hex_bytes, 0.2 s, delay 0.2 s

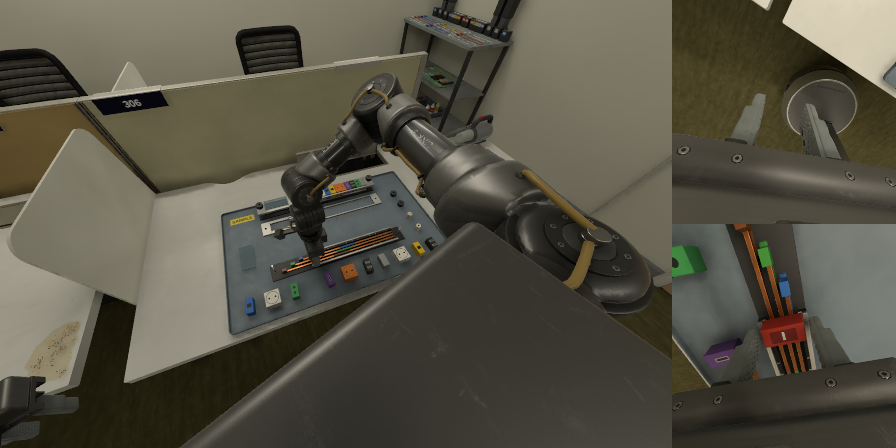R -72 641 360, 0 100 0, -34 0 94, 56. L -465 479 -31, 0 100 0, 81 0 59, 42. Base. Head -36 53. Camera 686, 0 80 60, 100 0 0

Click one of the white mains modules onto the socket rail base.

8157ED6FD8008008007558008008008008008009EC800800800800800
